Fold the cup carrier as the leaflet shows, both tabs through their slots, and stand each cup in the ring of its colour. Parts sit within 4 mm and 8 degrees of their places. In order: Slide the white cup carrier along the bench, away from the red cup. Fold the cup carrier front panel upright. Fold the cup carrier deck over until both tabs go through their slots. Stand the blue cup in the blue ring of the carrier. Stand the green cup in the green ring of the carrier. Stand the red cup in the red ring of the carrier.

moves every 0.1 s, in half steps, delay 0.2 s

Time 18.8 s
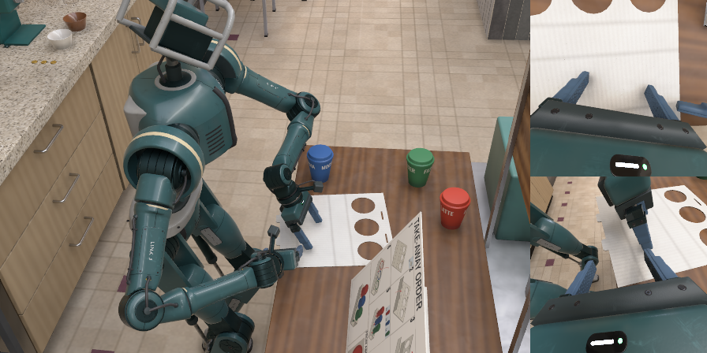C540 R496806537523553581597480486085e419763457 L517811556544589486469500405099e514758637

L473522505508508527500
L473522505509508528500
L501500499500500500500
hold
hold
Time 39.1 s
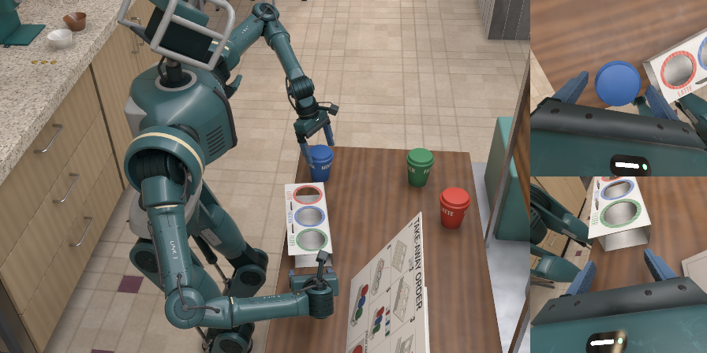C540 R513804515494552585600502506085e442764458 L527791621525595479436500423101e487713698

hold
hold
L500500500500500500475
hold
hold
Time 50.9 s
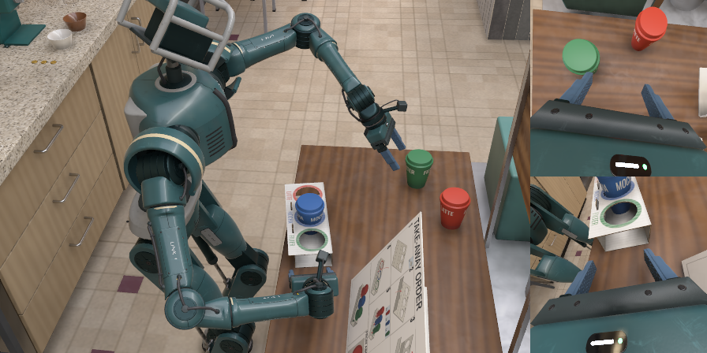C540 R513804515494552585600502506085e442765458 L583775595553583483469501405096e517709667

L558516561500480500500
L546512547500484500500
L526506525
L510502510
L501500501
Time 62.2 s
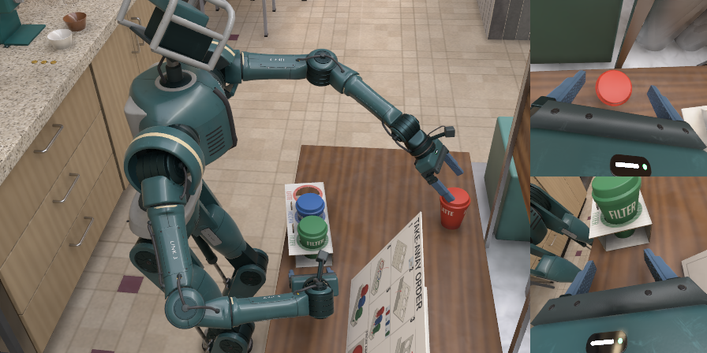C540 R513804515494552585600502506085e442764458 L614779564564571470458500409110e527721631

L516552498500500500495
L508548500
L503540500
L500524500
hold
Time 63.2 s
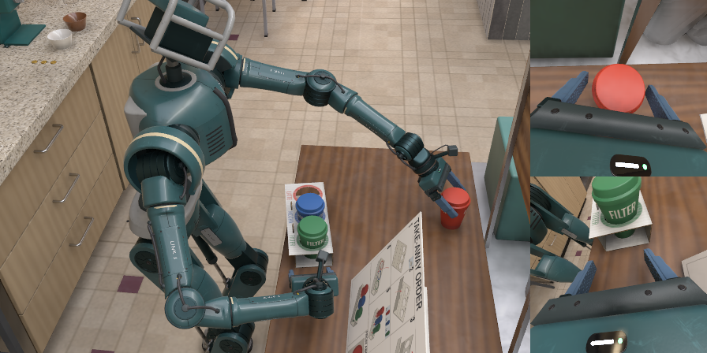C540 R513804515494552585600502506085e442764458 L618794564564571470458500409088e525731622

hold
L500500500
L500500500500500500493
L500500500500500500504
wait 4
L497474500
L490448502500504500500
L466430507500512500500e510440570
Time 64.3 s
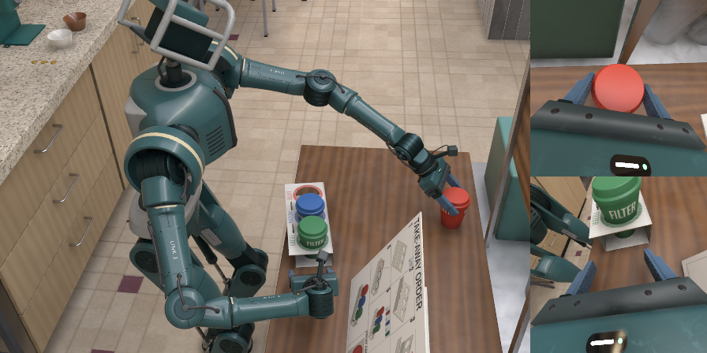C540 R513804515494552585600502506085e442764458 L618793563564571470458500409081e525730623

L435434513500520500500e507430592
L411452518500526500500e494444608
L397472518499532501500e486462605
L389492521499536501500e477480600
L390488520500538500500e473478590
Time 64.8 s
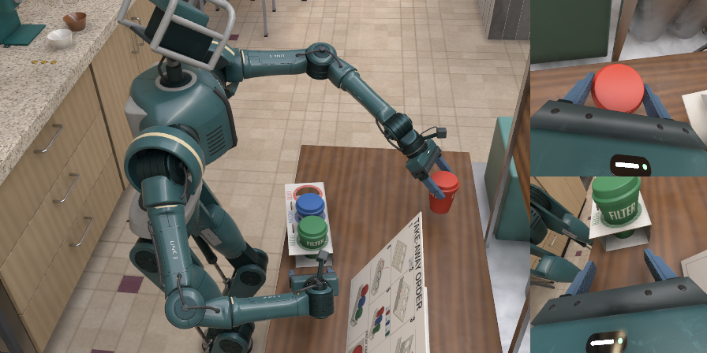C540 R513804515494552585600502506085e442765458 L603779566559571461445501417081e525716646

L387490520500538500500e470480581
L387490517499538501500
L387490520499538501500
L387490520500538500500
L389490521500538500500e462482558
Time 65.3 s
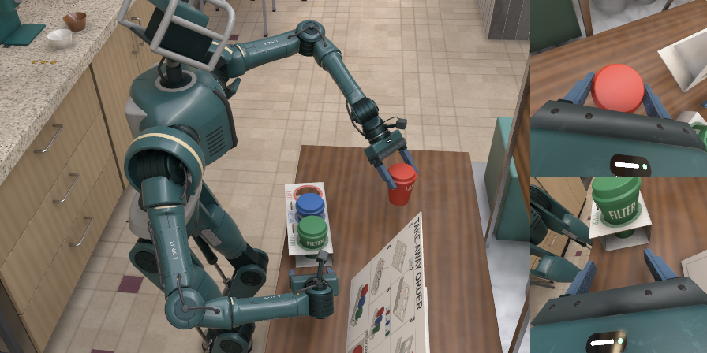C540 R513804515494552585600502506085e442764458 L572776572541571442419500442081e517712668

L387490520500538500500e462484552
L387490520500536500500e460488551
L387490523500536500500
L387490523499538501500
L387490523499538501500
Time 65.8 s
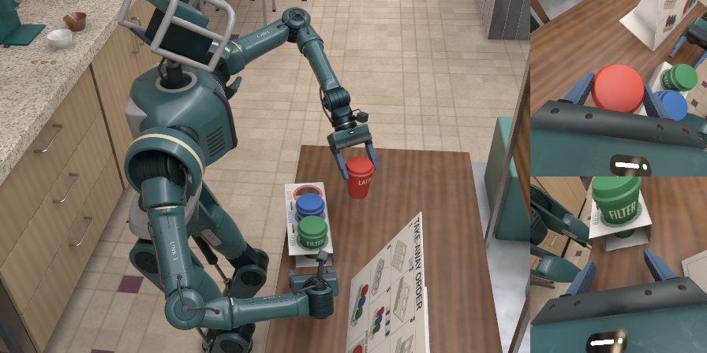C540 R513803515494552585600502506085e442764458 L546774578523571433405500468081e507709682

L390492523500536500500
L400496521500532500500
L428512515500522500500e476506519
L459526508500512500500
L484522502500506500500
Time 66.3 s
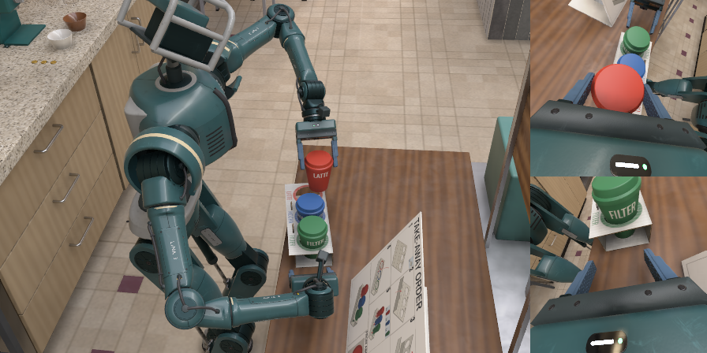C540 R513804515494552585600502506085e442765458 L519772584502571429400500497081e496711692

hold
hold
L499500501
hold
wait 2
L500520500
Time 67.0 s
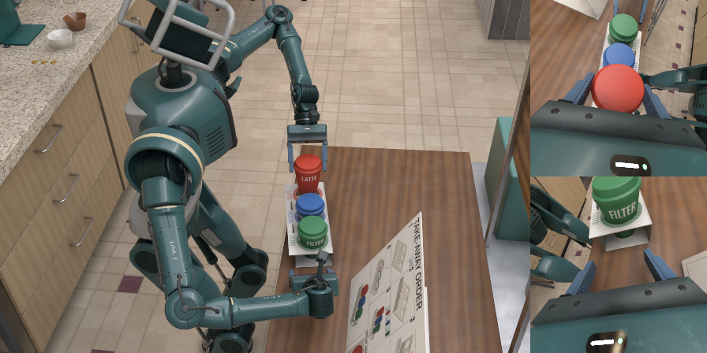C540 R513804515494552585600502506085e442765458 L515776584499571430400500501081e496712692

L500544503
L500558503
L500558500
L500548500
L500536500
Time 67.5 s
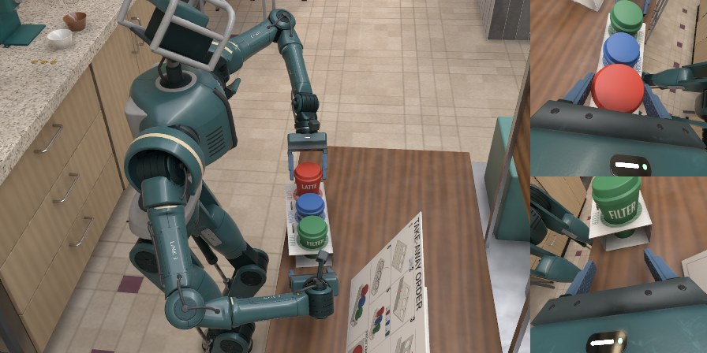C540 R513804515494552585600502506085e442765458 L515787584499571429400500501081e499716690

L501526501
L499520501
L500512503
hold
hold
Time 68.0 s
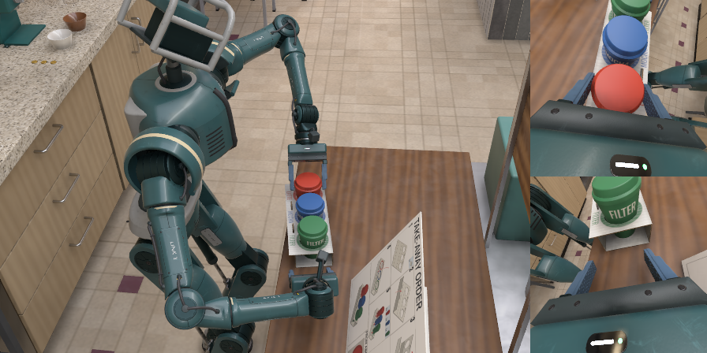C540 R513804515494552585600502506085e442764458 L515793584499570429400500502081e501719688

L500500500500500500500
hold
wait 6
L500500500500500500516
hold
hold
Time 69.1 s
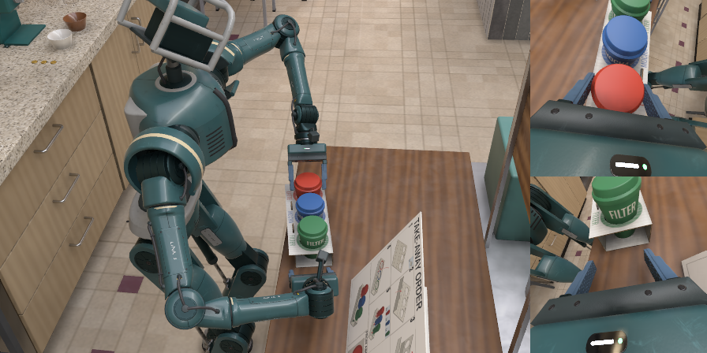C540 R513804515494552585600502506085e442765458 L515793584499570429400500502081e501719688

hold
L500496503
L502482513
L502464524
L501442531
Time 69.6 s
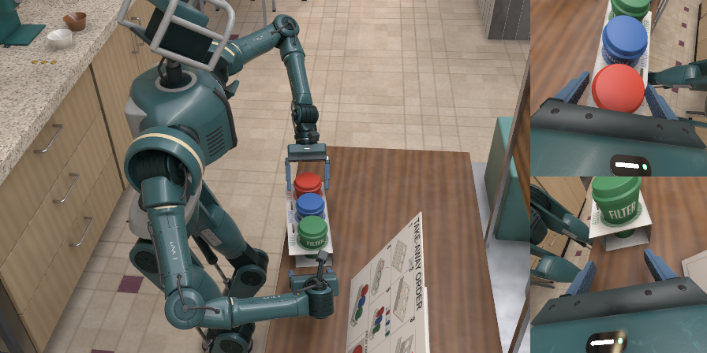C540 R513804515494552585600502506085e442765458 L515793585499571429400500502097e499719689

L500428538
L500424538
L499430535
L499446527
L499464518
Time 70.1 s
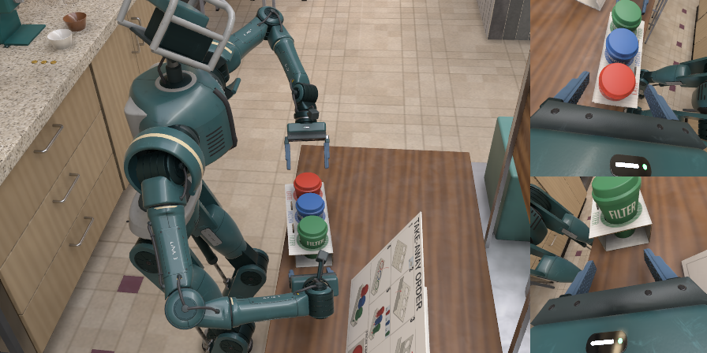C540 R513804515494552585600502506085e442765458 L515776594500571429400501501097e484715699

L500482508
hold
hold
hold
hold
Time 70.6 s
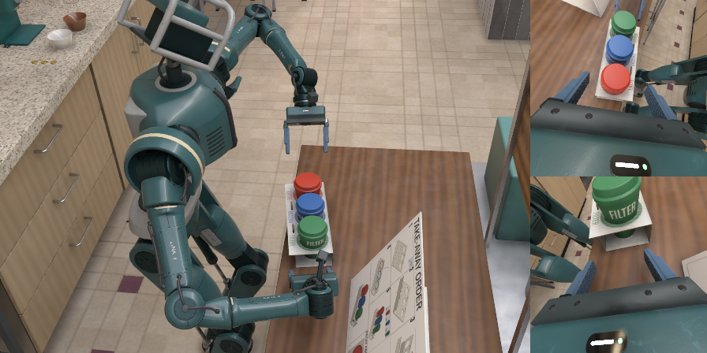C540 R513804515494552585600502506085e442765458 L515770597499571429400500501097e481714701

hold
hold
hold
hold
hold
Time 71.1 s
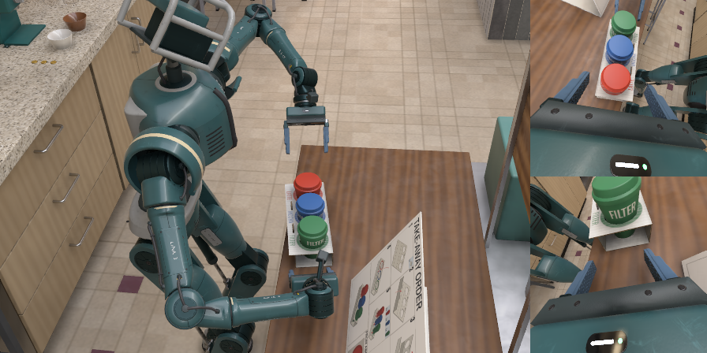C540 R513804515494552585600502506085e442765458 L515770597499571429400500501097e481714701

hold
hold
hold
hold
hold
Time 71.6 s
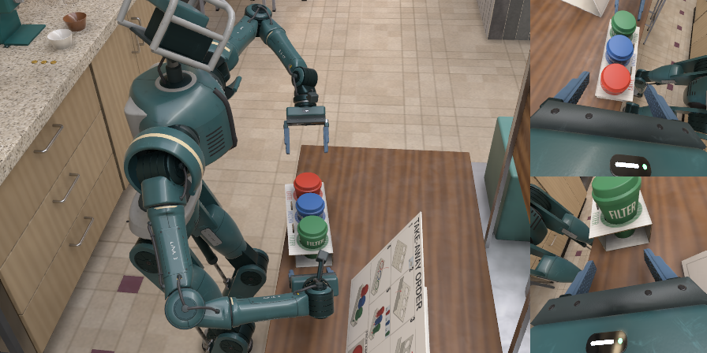C540 R513804515494552585600502506085e442765458 L515770597499571429400500501097e481714701

done
